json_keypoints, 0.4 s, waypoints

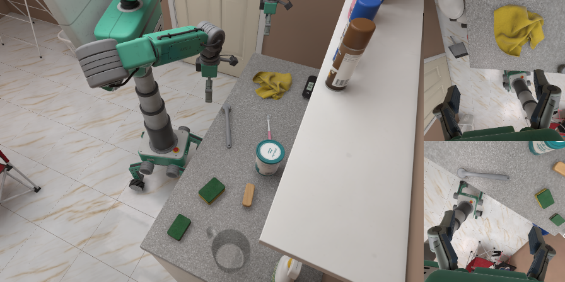R 400 -268 304, -2 -2 -100, 7 -100 2, 116. L 593 217 258, 0 0 -100, 0 -100 0, 116. Base. Camera 543 -991 1029, -11 56 -82, 99 16 -3
{"right": {"points": [402.5, -266.0, 423.9, 395.7, -200.6, 302.6, 404.8, -336.3, 305.2]}, "left": {"points": [593.3, 216.2, 378.2, 593.2, 148.6, 258.0, 593.2, 284.6, 258.4]}, "base": [0.0, 0.0, 0.000]}

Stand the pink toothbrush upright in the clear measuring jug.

{"right": {"points": [473.1, -233.5, 465.6, 452.9, -218.9, 344.3, 473.7, -276.5, 349.5]}, "left": {"points": [593.9, 218.6, 377.4, 593.7, 150.8, 257.3, 593.7, 286.8, 257.6]}}
